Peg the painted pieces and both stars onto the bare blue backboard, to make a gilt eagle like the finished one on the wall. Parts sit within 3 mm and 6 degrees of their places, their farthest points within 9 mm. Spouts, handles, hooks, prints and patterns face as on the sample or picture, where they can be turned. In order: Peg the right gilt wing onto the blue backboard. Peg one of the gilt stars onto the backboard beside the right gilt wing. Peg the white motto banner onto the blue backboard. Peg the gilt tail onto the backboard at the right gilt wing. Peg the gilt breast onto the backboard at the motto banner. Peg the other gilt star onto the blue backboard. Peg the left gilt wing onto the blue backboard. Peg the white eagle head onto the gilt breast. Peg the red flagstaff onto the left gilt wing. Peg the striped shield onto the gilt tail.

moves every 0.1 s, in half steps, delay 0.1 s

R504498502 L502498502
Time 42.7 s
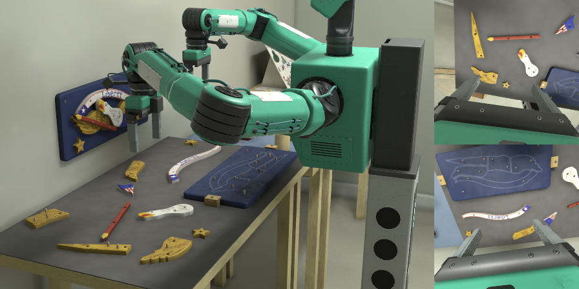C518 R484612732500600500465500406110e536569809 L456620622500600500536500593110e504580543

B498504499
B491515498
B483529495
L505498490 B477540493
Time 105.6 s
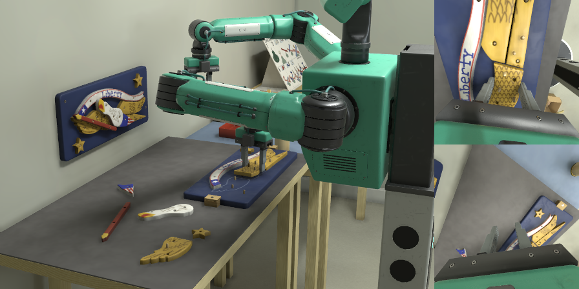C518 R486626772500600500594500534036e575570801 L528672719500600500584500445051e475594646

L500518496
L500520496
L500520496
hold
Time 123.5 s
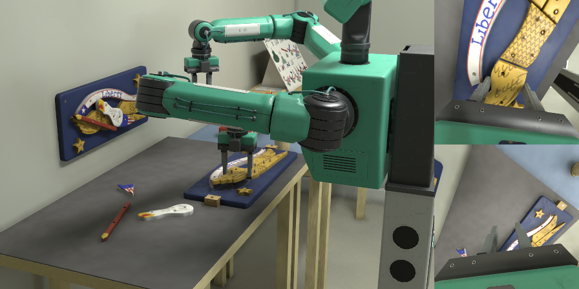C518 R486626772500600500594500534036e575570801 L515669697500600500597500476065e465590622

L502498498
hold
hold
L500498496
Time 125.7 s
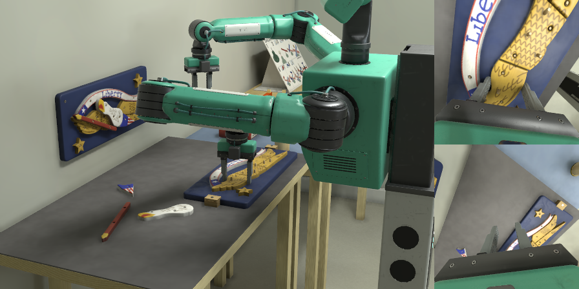C518 R486625772500600500594500534036e575570801 L515674696500600500597500476065e465593622

hold
L502506498
L502500498498500500510
L502498498
L502498498500500500500
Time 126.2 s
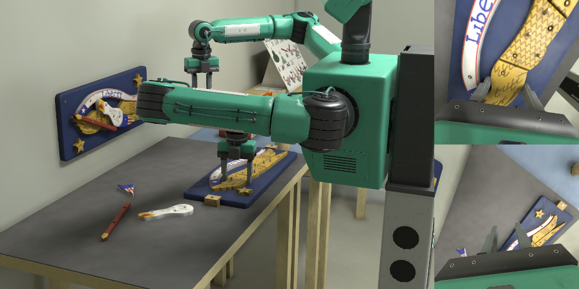C518 R486626772500600500594500534036e575571801 L515674696500600500597500476075e465593622

hold
L502494496
L500484498
L498468498e502474496
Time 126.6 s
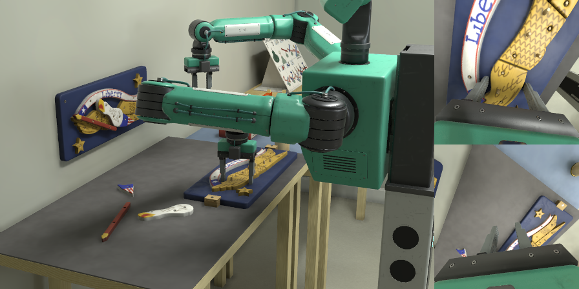C518 R486626772500600500594500534036e575570801 L515674696500600500597500476075e465592622

L491442489500504500500e498462478
L482424475500510500500e497458460
L455434445500524500500e489466419
L431460419500538500503e487484385
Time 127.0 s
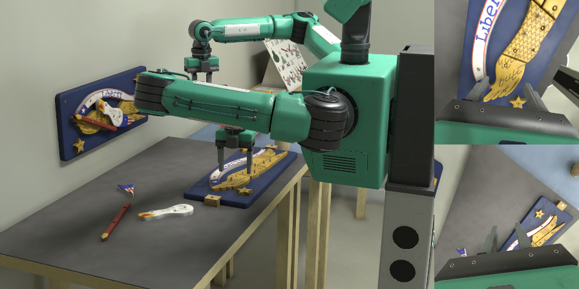C518 R486626773500600500594500534036e575570801 L512661693500600500596500471075e464584612

L418482402500544500500e491498368
L416496400500544500500e499504366
L416500400500544500500e509508369
L416500402500546500500e518510374
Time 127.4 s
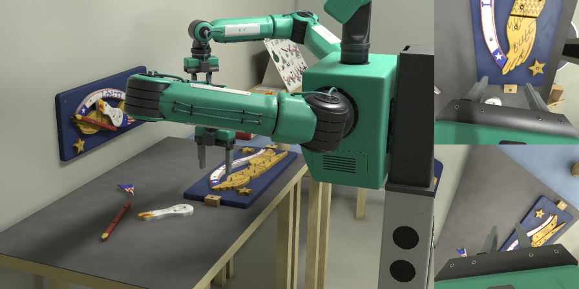C518 R486626772500600500594500534036e575571801 L494658673500600500582500442078e464584583

L418508404500546502500
L425520412500542502500
L444544432498530500500
L464562457498520500500
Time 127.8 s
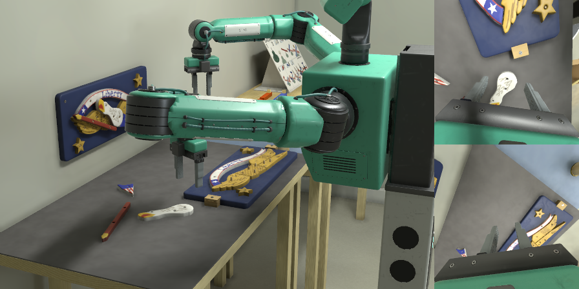C518 R486626772500600500594500534036e575571801 L477661654500600501560500420078e468589562

L482558481
L496540494e496512506
L504520500e496506506
Le498504502
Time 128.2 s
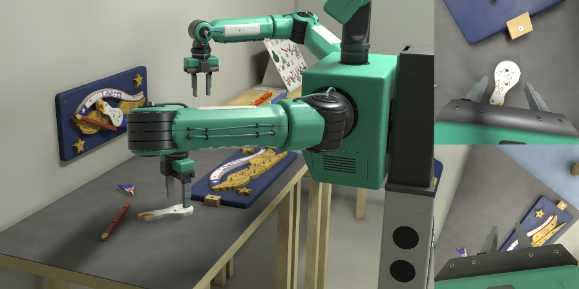C518 R486626772500600500594500534036e575570801 L473672650500600500555500417078e468593560

hold
hold
hold
hold
L502498502
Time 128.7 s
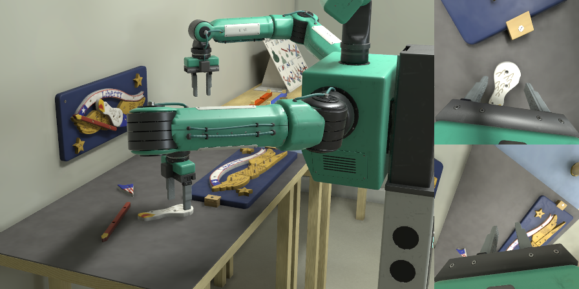C518 R486626772500600500594500534036e575571801 L473672650500600500555500417078e468593560

hold
hold
L502500500
hold
hold
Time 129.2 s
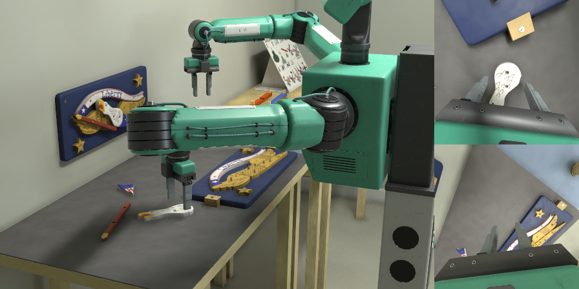C518 R486626772500600500594500534036e575571801 L473672651500600500555500417078e468593561

L504510500500500500495
L506522500
L504528500
L502526500
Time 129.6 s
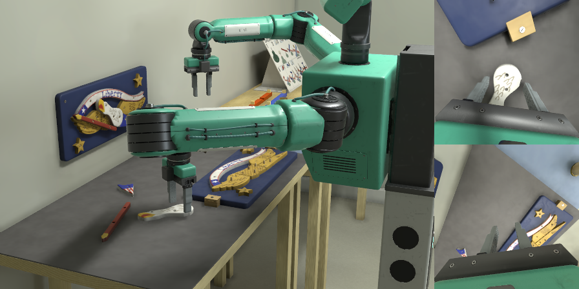C518 R486626772500600500594500534036e575571801 L474676651500600500555500417073e468595562

L502516500
hold
hold
hold
L502498500500500500460
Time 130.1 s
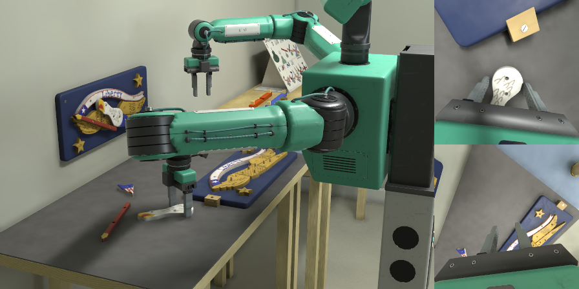C518 R486626772500600500594500534036e575571801 L474679651500600500555500417073e468596562

L502498500500500500460
L502498498500500500460
L502498498500500500490
L500492498500500502490
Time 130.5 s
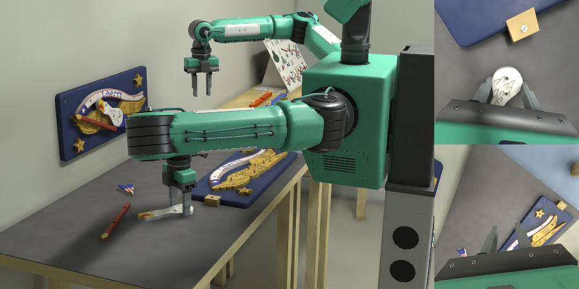C518 R486626772500600500594500534036e575571801 L474679651500600500555500417059e468596562

L500478500500500502490
L504452504e500474502
L509422507e502460502
L522412526e496458524
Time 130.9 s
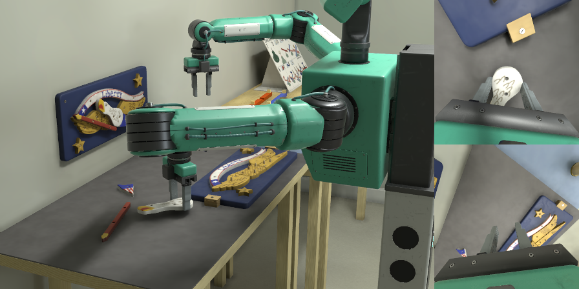C518 R486626772500600500594500534036e575570801 L474669652499600500555500417059e468591562

L545424559500496498500e485462559
L563446587500494498500e476468596
L574474600500494500500e476480620
L579490604500494500500e481488632
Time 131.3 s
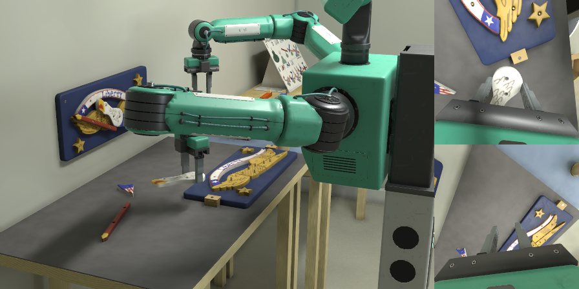C518 R486626772500600500594500534036e575571801 L486658668500600500558500419059e464584579

L580494602
L580494602502496500500
L578494602502494500500
L578496602502494500500e517502633
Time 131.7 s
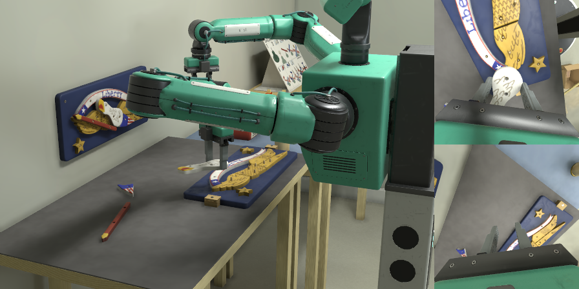C518 R486626772500600500594500534036e575571801 L503657690500600499561500421059e464583608

L579494604502494500500e527500632
L578496602502494500500e534500626
L576500598502494500500e539504615
L565514587502494500500
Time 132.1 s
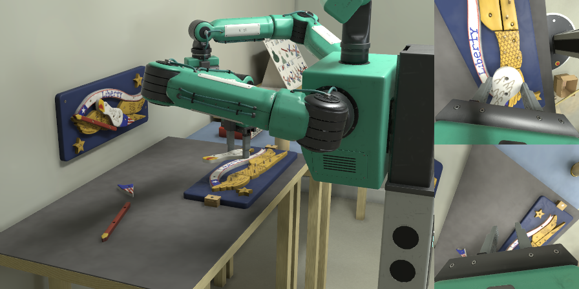C518 R486626773500600500594500534036e575570801 L520656712500600500565500424059e471583635

L552534568
L533546541
L513542515
L502528500
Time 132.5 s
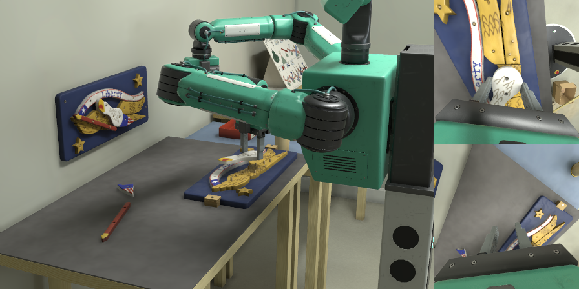C518 R486626773500600500594500534036e575570801 L528665723500600500566500425059e476589647

hold
hold
hold
hold
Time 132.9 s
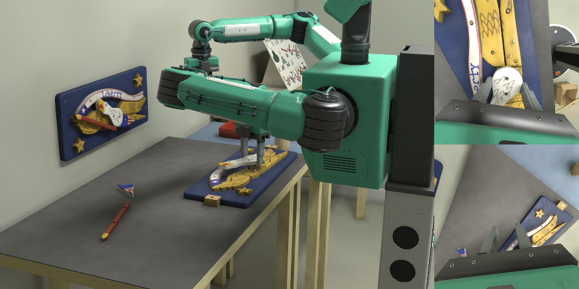C518 R486626772500600500594500534036e575570801 L528666722500600500566500425059e476590647

hold
L500498496
L500498494
hold
hold
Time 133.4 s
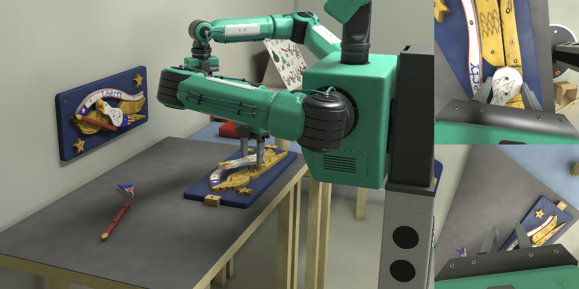C518 R486626772500600500594500534036e575570801 L527666722500600500566500425059e476590647

hold
L502500498
L506504498
L506508498
L504510498
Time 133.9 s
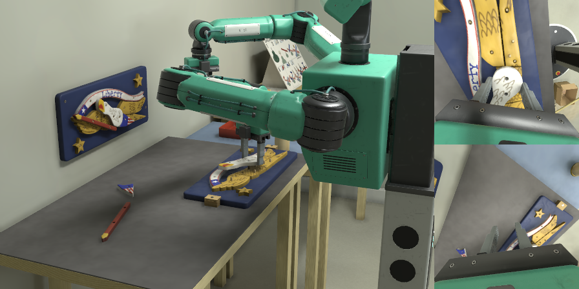C518 R486626772500600500594500534036e575570801 L528667722500600500566500425059e476590648

L502510498
L500510498
L500508498
L502510498
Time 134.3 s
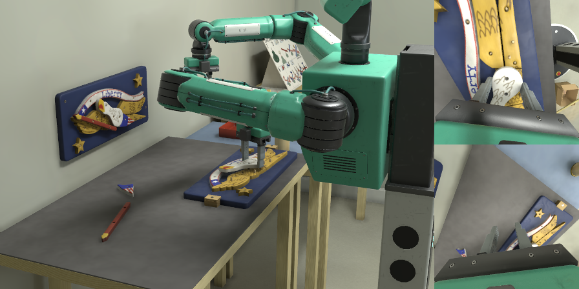C518 R486626772500600500594500534036e575570801 L528669722500600500566500425059e476592648

L502512496
L502512496
L502512496
L502512496
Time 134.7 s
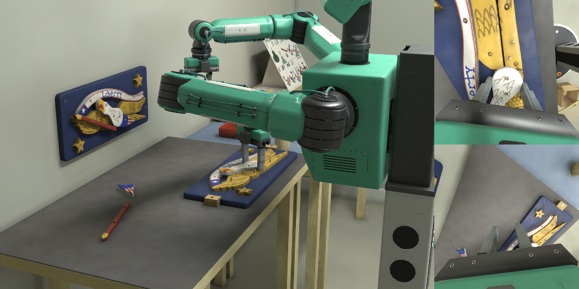C518 R486626772500600500594500534036e575570801 L528671722500600500566500425059e476593648

L502514496
hold
hold
L502506496e502498504
L502500496498500502510
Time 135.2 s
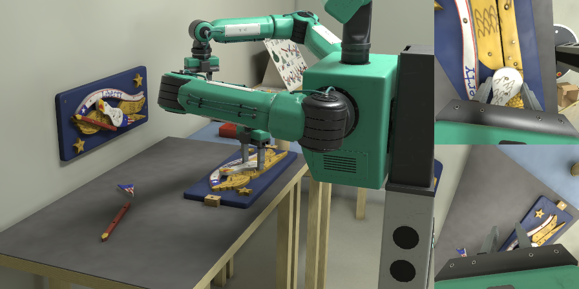C518 R486626772500600500594500534036e575570801 L528671722500600501566500425059e476593648

L502498496
hold
hold
L500494498
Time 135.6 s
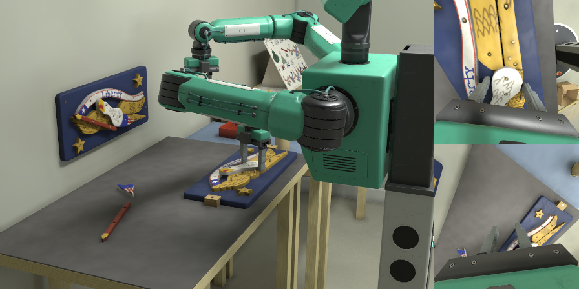C518 R486626772500600500594500534036e575570801 L528671722500600500566500425069e477592649

L500482498
L498466496
L485446483502496500500
L465436465502492500500
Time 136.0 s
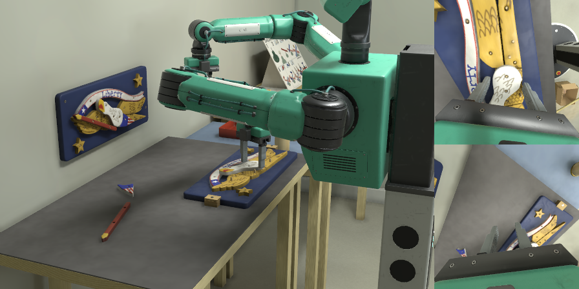C518 R486626772500600500594500534036e575570801 L528666722500600500566500425069e475589646

L435450439500486500500e465468421
L413476421500480500462e460482399
L403492412500478500500e461492387
L400498410500478500500e466498382
